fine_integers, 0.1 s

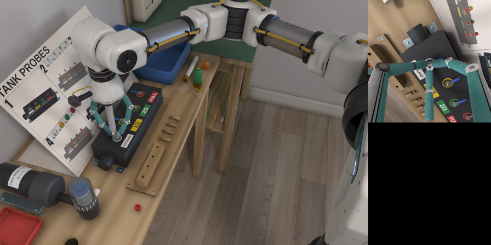R 614 -34 79, 0 0 -100, 61 -79 0, 9, tips 0 -11 198, 10 6 199, -10 5 199. Base. Camera 204 397 741, 29 -61 -73, -90 -44 1
61404,-3419,7925,-29690,-10186,15,895,0,-1072,19833,957,560,19919,-959,498,19919,0,0,0

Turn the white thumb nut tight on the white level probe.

61469,-3435,8008,-31374,-304,14,0,0,70,19430,-754,-380,19175,735,-406,19195,-7,6,-2
